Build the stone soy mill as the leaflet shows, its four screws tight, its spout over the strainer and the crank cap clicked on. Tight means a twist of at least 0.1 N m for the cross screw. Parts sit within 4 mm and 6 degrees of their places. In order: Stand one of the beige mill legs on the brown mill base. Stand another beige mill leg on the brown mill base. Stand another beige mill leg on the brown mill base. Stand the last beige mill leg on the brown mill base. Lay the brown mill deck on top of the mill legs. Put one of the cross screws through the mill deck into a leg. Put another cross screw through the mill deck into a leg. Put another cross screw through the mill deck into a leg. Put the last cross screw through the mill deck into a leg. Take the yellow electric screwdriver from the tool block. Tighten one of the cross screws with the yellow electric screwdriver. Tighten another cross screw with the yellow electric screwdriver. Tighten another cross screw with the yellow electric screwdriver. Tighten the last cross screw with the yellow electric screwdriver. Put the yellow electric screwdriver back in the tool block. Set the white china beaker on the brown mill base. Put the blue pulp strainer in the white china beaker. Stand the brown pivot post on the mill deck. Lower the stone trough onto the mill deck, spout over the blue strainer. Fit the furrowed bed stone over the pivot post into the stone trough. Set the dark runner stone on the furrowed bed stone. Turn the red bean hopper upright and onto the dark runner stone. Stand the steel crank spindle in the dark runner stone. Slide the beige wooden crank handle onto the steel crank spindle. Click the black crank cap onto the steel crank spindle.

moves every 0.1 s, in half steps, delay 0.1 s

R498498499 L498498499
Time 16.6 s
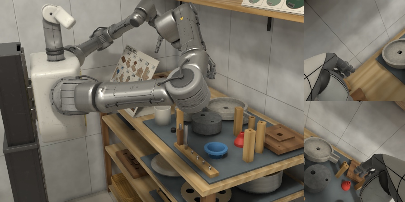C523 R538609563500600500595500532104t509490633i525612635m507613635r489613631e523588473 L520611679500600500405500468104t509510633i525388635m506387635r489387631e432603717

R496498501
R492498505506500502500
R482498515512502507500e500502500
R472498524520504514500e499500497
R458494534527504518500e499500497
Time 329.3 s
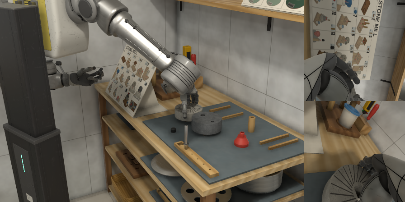C523 R538673630500600500534500594104t507477627i525625627m506624629r489625625e522594524 L433627656577451460437447443029t515472634i526427635m506426635r489456571e310616609

Rt500503501i500498501m500498500r500494504
Rt499520506i499488504m500494501
Rt500539507i499480505m500489501
Rt500548506i499475506m500485502r500491502
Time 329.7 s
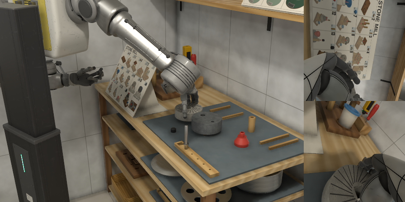C523 R539673630500600500534500594104t508480627i525622629m506623630r489620628e522594524 L433627656577451460437447443029t515472634i526427635m506426635r489456571e310616609

Rt500545506r500492502
R497494501t500544504i498474506m500482503r500489503
R499486502t500544504r501491502
R499470509500502500500t500544504
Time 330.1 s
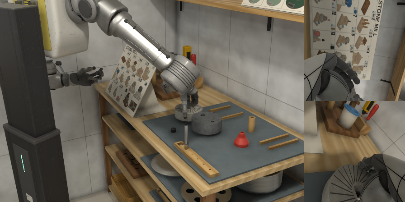C523 R539673630500600500534500594104t508483628i525621629m506623630r488619628e522594523 L433627656577451460437447443029t515472634i526427635m506426635r489456571e310616609

R501450519500504500500t499544505
R501430538500506500500t499545504e528478523
R502414557499508497500t499545504i498475506e533484542
R500414572499508497500t499545504e531494558 L496500500
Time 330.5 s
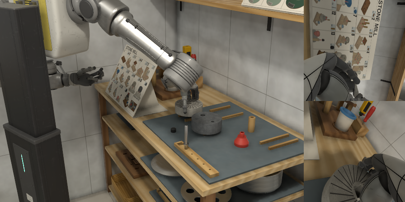C523 R539666634499600500537500593104t508482628i525621629m506622630r488619628e525592525 L433627656577451460437447443029t515472634i526427635m506426635r489456571e310616609

R498422580501510498500t499544504e528502567
R495432580500510500500t499544504e524506574
R492434581500508500500t499544504e520506577
R488434581501508498500t499543504i498473507e518504580
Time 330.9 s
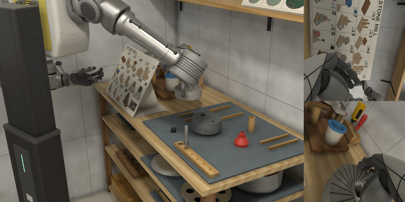C523 R540652649500600500543501590104t508483629i526622628m507623630r488620628e530592538 L433627656577451460437447443029t515472634i526427635m506426635r489456571e310616609

R483434581501508498500t499543504m500481503e516504583
R482436580501506498500t499543504e514502587
R481436581501504498500t498543503r502490503e512498588
R476436581501504498500t498543503e508494590
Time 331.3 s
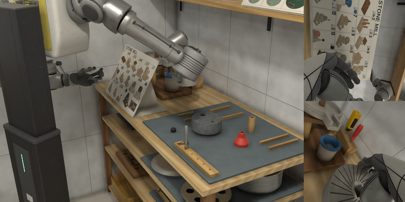C523 R537640668499600499549501587104t508483629i526622629m507623630r488620628e534593560 L433627656577451460437447443029t515472634i526427635m506426635r489456571e310616609

R473436582t498543503i497472506e505492591
R470440580501502498500t498542503r501488503e502488592
R468442579t498542503m499480503e500486592
R467442580t498542503e495482592
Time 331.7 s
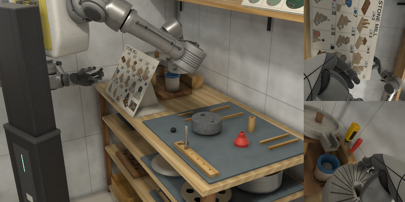C523 R532629686499600500550501586104t508484629i526623628m507624630r489621628e534592579 L433627656577451460437447443029t515472634i526427635m506426635r489456571e310616609

R465442579501498498500t498542503i497472507r502488503e493480591
R463444580501496498500t498541503e490476589
R463448580501496498500t498541503e485474589
R463450580501496498500t498541503e480472586
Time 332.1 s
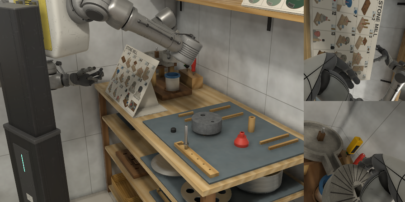C523 R526621701499600499549501587104t508484629i526623628m507624630r489621628e532589594 L433627657577451460437447443029t515472634i526427635m506426635r489456571e310616609

R460454581501494498500t498541503e477470584
R460456581503492499500t497541503e473470582
R462458582503492499500t497541503e469468581
R461464584501492498500t497541503e464466581
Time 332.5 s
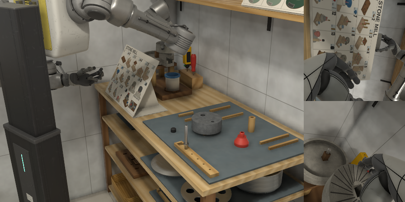C523 R518613719499600499546501589104t508484629i526623628m507624630r489621628e527583611 L433627657577451460437447443029t515472634i526427635m506426635r489456571e310616609

R461468586502490497500t497541503e459464578
R461476586504488498500t497540503e456464576
R463480587503488499500t497540503i496471507r503487503e449462572
R465494584503488499500t497540503e443468571
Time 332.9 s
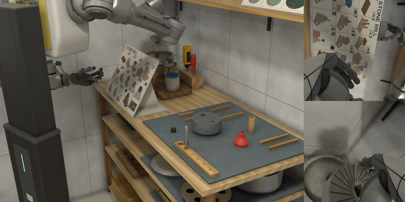C523 R510609740500600499538501593104t508484629i526623628m507624630r489621628e516574632 L433627657577451460437447444029t515472634i526427635m506426635r489456571e310616609

R470504580504488498500t500545503i498473507m500482503r500491502e438470568
R479518557504492498500t500545503e448484546
R489524531504496498500t500545503e464498526
R498518508503498499500t500544503e481506510
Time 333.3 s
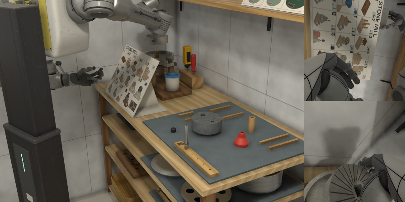C523 R504612754500600499531501595104t508485630i526623628m507624630r488621628e507570642 L432627657577450460437447444029t515472634i526427635m506426635r489456571e310616609

Rt500544503r501491502e495500501
Rt500544503
R501488494503500499500t500544503
Rt500544503r501492502
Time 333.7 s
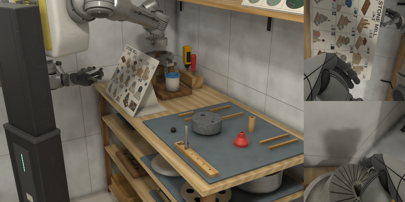C523 R504616756500600499531501595104t508484630i526623628m507624630r488621627e505571643 L433627657577451460437447444029t515472634i526427635m506426635r489456571e310616609

R499492495501498498500t500544503
R501494491502498497500t500544503
R502494489502498497500t500544503
R501494491t500544503
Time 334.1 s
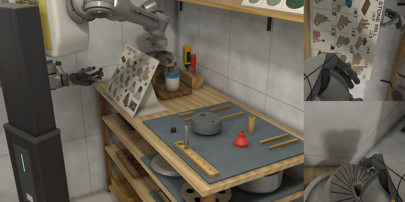C523 R504616756501600500530500596104t508484630i526623628m507624630r488621627e505572642 L432627657577451460437447444029t515472634i526427635m506426635r489456571e310616609

Rt500544503
Rt500544503
Rt500544503m499481502
Rt500544503r502491502
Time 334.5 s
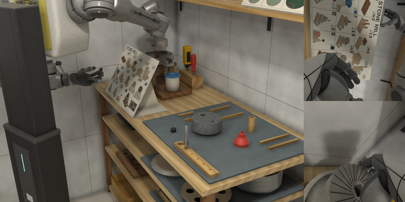C523 R504617755501600500529499596104t508484630i526623628m507624630r488621627e505572642 L433627657577451460437447444029t515472634i526427635m506426635r489456571e310616609

Rt500544503
Rt500544503i497472507
R500488493t500544503
R501486491t500544503
Rt500544503
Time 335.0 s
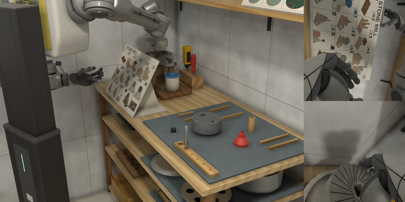C523 R505617755501600500529499596104t508484630i526623628m507624630r488621627e506573641 L433627657577451460437447444029t515472634i526427635m506426635r489456571e310616609

R501488494t500544503
Rt500544503
Rt500544503
Rt501544503
R498492496t501544503
R497496498498500499500t501544503
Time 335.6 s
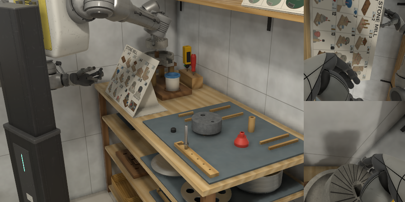C523 R505617754501600500529499596104t508484630i526623628m507624630r488621627e506573641 L433627657577451460437447444029t515472634i526427635m506426635r489456571e310616609

R497500498t501544503
R499498497t501544503
R499500495t501544503
R499498495t501544503
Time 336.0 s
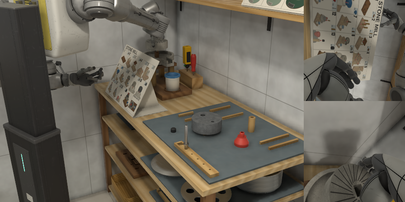C523 R505620755502600499529500596104t508484630i526623628m507624630r488621627e505573642 L433627657577451460437447444029t515472634i526427635m506426635r489456571e310616609

R499500495t501544503
R500498496t501544503
R499500495t501544503
R499500495t501544503
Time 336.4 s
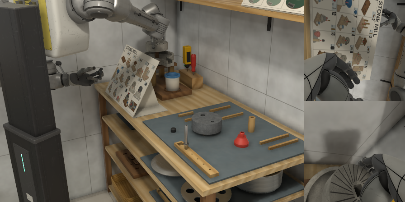C523 R505622755502600499529500596104t508484630i526623628m507624630r488621627e504574642 L433627657577451460437447444029t515472634i526427635m506426635r489456571e310616609

R499500495t501544503
R500498496t501544503
R499498497t501544503
R499500497t501544503
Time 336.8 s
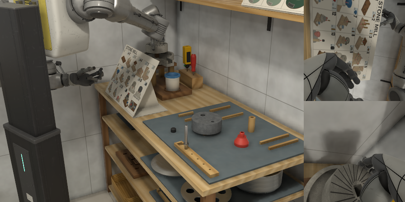C523 R505624755501600499529500596104t508484630i526623628m507624630r488621627e504575642 L433627657577451460437447444029t515472634i526427635m506426635r489456571e310616609

R499502495t501544503
R500506496t501544503
R500490496t501543503i496472507r502491503
Rt501543503m499481503
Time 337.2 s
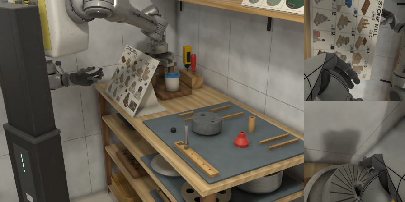C523 R504624755502600499529500596104t508484630i526623628m507624630r488621627e503575642 L432627656577451460437447443029t515472634i526427635m506426635r489456571e310616609

R501490498t501543503
Rt501543503r502490503
Rt501543503
Rt501543503
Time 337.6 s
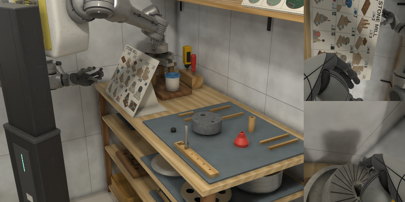C523 R505624755502600499529500596104t508484630i526623628m507624630r488621627e503575642 L433627657577451460437447444029t515472634i526427635m506426635r489456571e310616609

R499488495t501543503
R500484496t501543503
R500480496t500543503r503489503
R499476497t500543503
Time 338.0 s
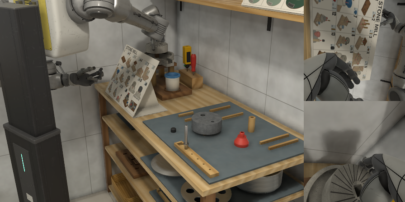C523 R505624755502600499529500596104t508484630i526623628m507624630r488621627e503575642 L433627657577451460437447444029t515472634i526427635m506426635r489456571e310616609

R498478496t500543503
Rt500543503
Rt500543503
Rt500543503
Rt500543503
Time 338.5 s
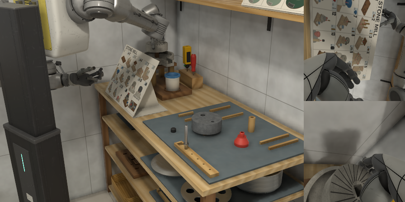C523 R505622755502600499529500596104t508484630i526623628m507624630r488621627e504575642 L432627657577451460437447444029t515472634i526427635m506426635r489456571e310616609

Rt500543503
R499488495t500543503
R499488495501502498500t500543503
R500488493t500543503
R499490495t500543503
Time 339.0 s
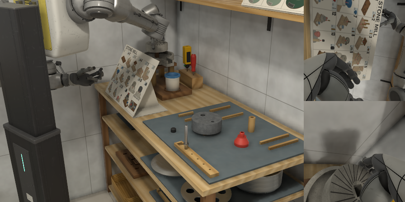C523 R504622755502600499530500595104t508484630i526623628m507624630r488621627e504575642 L433627657577451460437447444029t515472634i526427635m506426635r489456571e310616609

Rt500543503
Rt500543503
Rt500543503
Rt500543503
R499490495t500543503
R499494495t500543503
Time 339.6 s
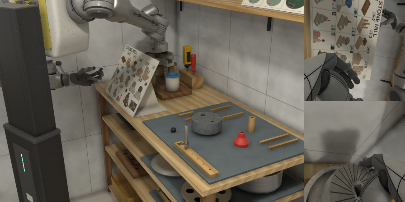C523 R505623755502600499530500595104t508484630i526623628m507624630r488621627e504575642 L433627657577451460437447444029t515472634i526427635m506426635r489456571e310616609

R499498495t500543503
R499500495t500543503
R499500495t500543503
R499500495t500543503
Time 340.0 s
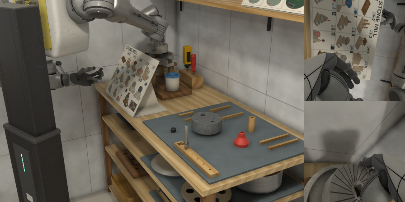C523 R504625754502600499530500595104t508484630i526623628m507624630r488621627e503576641 L433627657577451460437447444029t515472634i526427635m506426635r489456571e310616609

R499500495t500543503
R499500495t500543503
R499500495t500543503
R498500496t500543503
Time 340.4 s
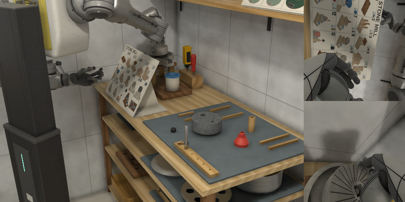C523 R504627754502600499530500595104t508484630i526623628m507624630r488621627e503577641 L433627657577451460437447444029t515472634i526427635m506426635r489456571e310616609

R499500497t500543503
R499500497t500543503
R499500495t500543503
R499500495t500543503i497473507
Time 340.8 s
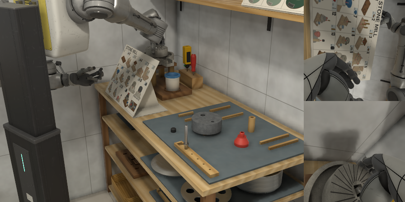C523 R504630755502600499530500595104t508484630i526623628m507624630r488621627e502578641 L433627657577451460437447444029t515472634i526427635m506426635r489456571e310616609

R500500496501502498500t500542503
R500500496t499542503
R499500495t499542503
R499500495t499542503
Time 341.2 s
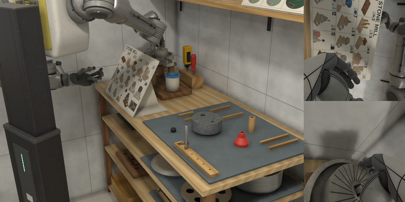C523 R504632754502600499531500595104t508484630i526623628m507624630r488621627e501579641 L433627657577451460437447444029t515472634i526427635m506426635r489456571e310616609

R499500495t499542503
R500500496t499542503
R500498496t499542503
R500488496t499542503
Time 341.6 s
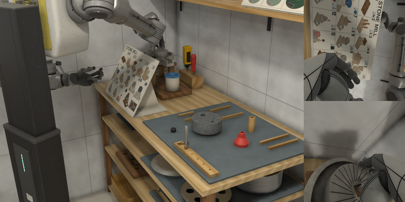C523 R504634754502600499531500595104t508484630i526623628m507624630r488621627e500579642 L432627657577451460437447443029t515472634i526427635m506426635r489456571e310616609

Rt499542503
Rt499542503
Rt499542503
Rt499542503
Rt499542503
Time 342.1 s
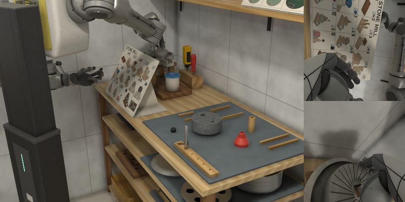C523 R505634754502600499531500595104t508484630i526623628m507624630r488621627e500580641 L433627657577451460437447444029t515472634i526427635m506426635r489456571e310616609

R498498496t499538504i497475507m499483503r502490503
R498496496t499517504i499489504m500492502r501495501
R499494495t500500499i500500501m500501500r500501500
Ri500500499
Rt500500499i500500499m500501499r500501499
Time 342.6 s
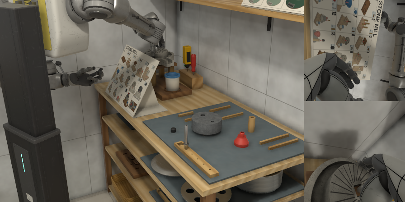C523 R504634754502600499531500595104t508483629i526626627m507626630r488622627e500580641 L432627657577451460437447444029t515472634i526427635m506426635r489456571e310616609

Rt500499500
R500496496t500498499i500501499m500501498r500502498
Rt499493498i499505496m500504495r501505496
Rt498488495i499509492m500507491r501509492
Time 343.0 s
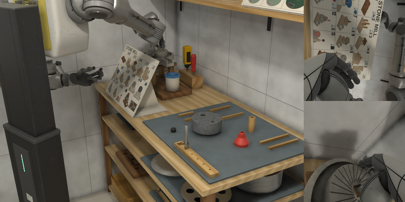C523 R504633754503600500531500595104t508481628i526626626m507627628r488624625e500580641 L432627657577451460437447443029t515472634i526427635m506426635r489456571e310616609

Rt499490497i499508494m500505495
R500496496i500503498m500502498r500505496
R499478497t500499499i500499502
R499454497i500499501
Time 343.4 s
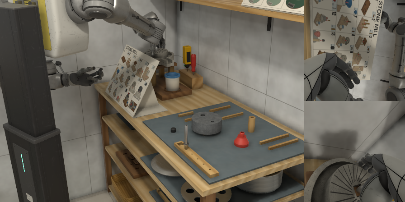C523 R504633754503600499531500595104t507474626i525634620m507633622r489632618e500579641 L432627657577451460437447444029t515472634i526427635m506426635r489456571e310616609

R502440489t500501500i500496503m500496503r500496503
R505440475t500503502i500498501m500499500
R513450450502502501500t499511506i500492504m500497501
R522462423503506499500t500499499i500498501m500498501
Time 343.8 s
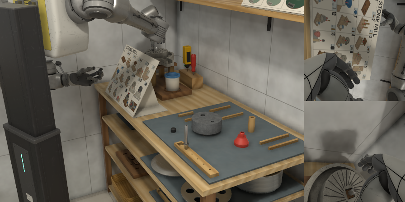C523 R505623752503600500531499595104t507473625i525631622m507630624r489630620e505577640 L432627657577451460437447444029t515472634i526427635m506426635r489456571e310616609

R529476401503508499500t499502501i500498501m500499501e568530419
R533484395503510499500t500500499i500497504m500495505r500496503e565530413
R537494392502510501500t500499499i500499501m500499501r500499501e558530409
R539500393502510501500i500500501r500501500
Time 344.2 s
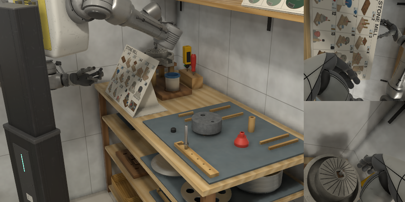C523 R510617735504600503536495593104t507476627i525628625m507628625r489628622e518583624 L433627656577451460437447444029t515472634i526427635m506426635r489456571e310616609

R541504394502508501500i500502499m500502499
R542508395500510500500
R544510396500510500500
R546512397502510501500e529514401
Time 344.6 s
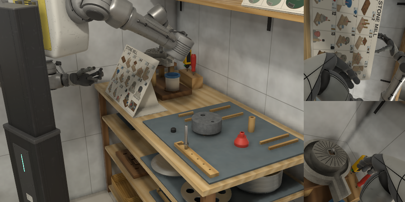C523 R519617713504600506542493590104t507474626i525628625m507628626r489629622e527590603 L433627656577451460437447443029t515472634i526427635m506426635r489456571e310616609

R548516398502510501500e527510398
R549516399500510500500
R551518400500512500500
R550520402502512501500
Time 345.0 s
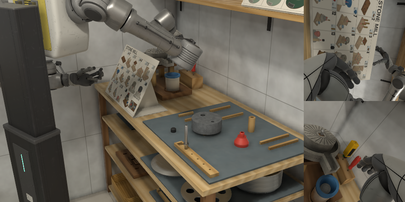C523 R529620692505600507549491587104t507474626i525628625m507628626r489629622e533593582 L433627656577451460437447443029t515472634i526427635m506426635r489456571e310616609

R550524402502510501500
R549524404500510500500
R549524404499512502500e500486401
R546526404499512502500e496480403
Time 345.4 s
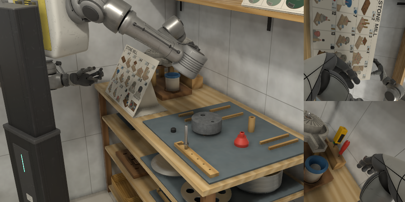C523 R540625672505599509555490583104t507474626i525628625m507628626r489629622e533594559 L433627656577451460437447443029t515472634i526427635m506426635r489456571e310616609

R546528404499512502500
R545530403499512502500
R541532401499512502500
R538532402499512502500
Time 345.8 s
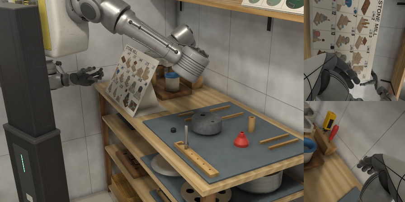C523 R550631652504600508563491578104t507474626i525628625m507628626r489629622e531590539 L433627656577451460437447443029t515472634i526427635m506426635r489456571e310616609

R534534402497512501500
R529536401496512502500
R521538401496512502500e476468426
R513538401495510501500e472470428
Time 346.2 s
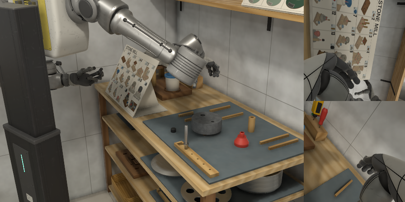C523 R558640628502600507570494571104t507474626i525628625m507628626r489629622e525583517 L433627656577451460437447443029t515472634i526427635m506426635r489456571e310616609

R503542403495510501500e466476434
R494544402494510503500e461480436
R483546409494508503500e460486442
R477548420495506501500
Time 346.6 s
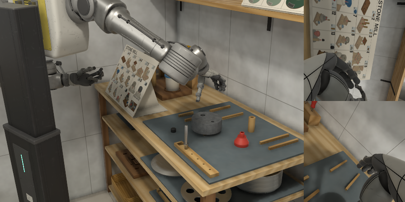C523 R559649607501600503575498566104t507474626i525628625m507628626r489629622e517579504 L433627656577451460437447443029t515472634i526427635m506426635r489456571e310616609

R479546444495504501500
R486542469
R491530488
hold
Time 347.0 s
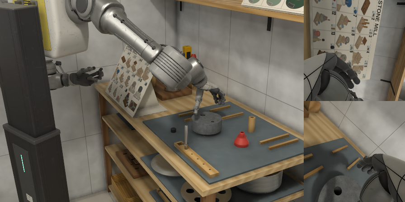C523 R556657597500600500576500565104t507474626i525628625m507628626r489629622e512581500 L433627656577451460437447443029t515472634i526427635m506426635r489456571e310616609

hold
hold
R498498499500502500500
hold
R499502502
